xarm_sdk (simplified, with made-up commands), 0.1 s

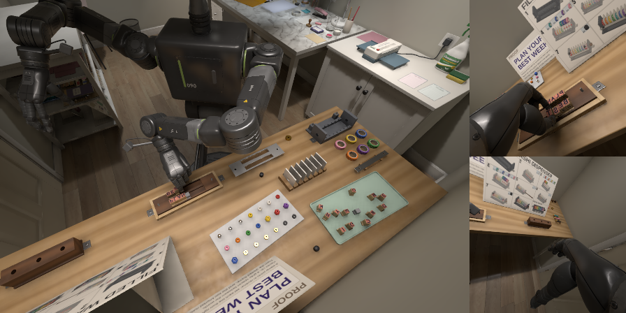R 318 -400 241, 0 0 -100, 100 0 0, 96, tips 15 -12 123, 21 106 124, 4 106 125, -13 107 122, -28 104 102. L 406 -24 44, 15 15 -98, -76 -62 -21, 3, tips 16 -33 124, 16 -58 126, 7 -45 63, -10 -42 56, -22 -42 51. Base. Camera 721 217 694, -58 -9 -81, -15 99 0
right.set_servo_cartesian([317.9, -399.9, 241.2, -179.8, -0.1, 90.0])
right.set_gripper_position(850)
right.move_thumb(14.9, -12.1, 123.1)
right.move_index(21.1, 105.7, 124.2)
right.move_middle(4.0, 106.4, 125.3)
right.move_ring(-12.5, 106.7, 121.6)
right.move_little(-28.1, 104.4, 102.2)
left.set_servo_cartesian([406.3, -24.2, 44.5, -167.7, 1.0, -50.5])
left.set_gripper_position(29)
left.move_thumb(15.7, -33.5, 123.9)
left.move_index(15.8, -58.5, 125.6)
left.move_middle(6.6, -44.9, 62.9)
left.move_ring(-10.5, -42.2, 55.8)
left.move_little(-22.0, -41.8, 50.5)
base.move(0.0, 0.0, 0.0)

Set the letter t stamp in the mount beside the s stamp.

right.set_servo_cartesian([318.0, -400.2, 240.9, -179.8, -0.1, 90.0])
right.move_thumb(14.9, -12.0, 123.1)
right.move_index(21.1, 105.6, 124.2)
right.move_ring(-12.6, 106.7, 121.6)
left.set_servo_cartesian([407.2, -26.4, 41.2, -167.8, 1.0, -50.6])
left.set_gripper_position(0)
left.move_thumb(17.0, -43.2, 121.0)
left.move_index(17.6, -47.5, 122.0)
left.move_middle(6.5, -44.4, 63.1)
left.move_ring(-10.7, -42.4, 55.7)
left.move_little(-21.3, -41.0, 51.0)
base.move(0.0, 0.1, 0.0)
